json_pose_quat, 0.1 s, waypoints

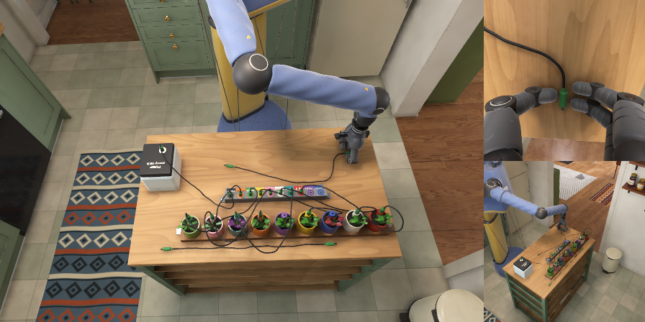R 795 -25 884, -1 -1 -100, -88 48 0, 23, tips 0 -23 159, 15 22 160, -15 22 160. Base. Camera 1198 -736 2071, -45 23 -87, 52 85 -4
{"arm": {"position": [0.795, -0.025, 0.884], "rotation": [0.005, 0.511, -0.860, 0.001], "gripper": 0.023, "thumb": [0.000, -0.023, 0.159], "index": [0.015, 0.022, 0.160], "middle": [-0.015, 0.022, 0.160]}, "base": [0.000, 0.000, 0.000]}

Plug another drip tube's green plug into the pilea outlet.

{"arm": {"position": [0.794, -0.025, 0.884], "rotation": [0.005, 0.516, -0.856, 0.001], "gripper": 0.022, "thumb": [0.000, -0.022, 0.159], "index": [0.015, 0.020, 0.160], "middle": [-0.015, 0.020, 0.160]}}
